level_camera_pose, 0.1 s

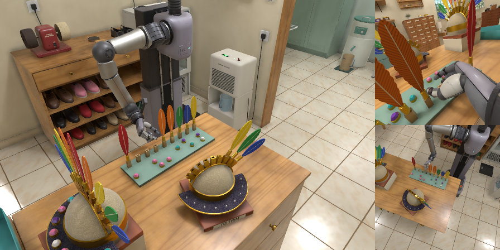R -149 748 958, 87 44 -22, -25 0 -97, 13, tips 13 21 104, 13 58 106, 5 36 63, -8 34 56. Base. Camera 839, -1 58 81, 100 1 0
R463687490587544478475500403013t500500500i500500500m500500500r500500500 B500500500

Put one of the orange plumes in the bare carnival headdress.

R463689494589542480478500402013i500500499r500501500
